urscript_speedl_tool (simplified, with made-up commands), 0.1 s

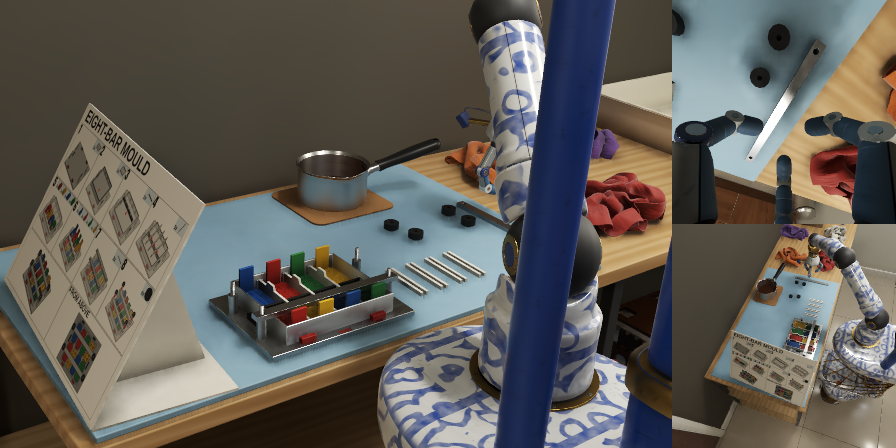R 326 620 1542, 1 100 1, 82 -1 57, 50, tips 0 -33 134, 28 17 134, -28 16 133. Base. Camera 701, 2 41 91, 100 -4 0

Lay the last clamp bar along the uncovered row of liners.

speedl(in_tool([-0.015, -0.005, 0.093, 0.00, 0.00, 0.00]), a=5)
rq_move(176)
set_thumb([0.000, 0.046, -0.007])
set_index([-0.047, -0.033, -0.009])
set_middle([0.046, -0.034, -0.009])
set_base([0.000, 0.000, 0.00])
